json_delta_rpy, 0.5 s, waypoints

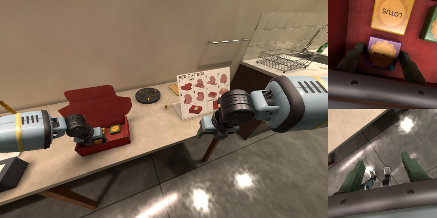R 442 -188 177, 24 0 -97, 0 -100 0, 70. L 504 368 22, 23 6 -97, 29 -96 1, 70. Base. Head 0 42. Camera 173 0 568, 74 0 -67, 0 -100 0

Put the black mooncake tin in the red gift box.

{"right": {"position": {"x": 0.0, "y": -0.1, "z": 0.0}}, "left": {"position": {"x": 0.5, "y": 0.2, "z": 56.9}}, "base": {"forward": 0.1, "left": 0.0, "turn_left": 0.0}}
